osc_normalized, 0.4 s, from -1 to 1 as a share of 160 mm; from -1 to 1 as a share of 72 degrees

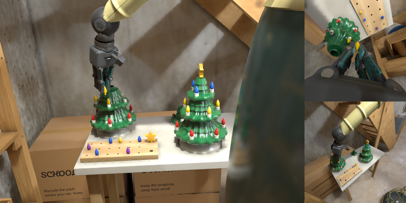R 868 79 232, 30 9 -95, -27 96 0, 12. Base. Camera -21 276 504, 85 -37 -36, -42 -91 -6

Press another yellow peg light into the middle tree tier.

[0.398, -0.454, 0.206, 0.000, 0.000, -0.575, 1.00, 0.000, 0.000, 0.000]
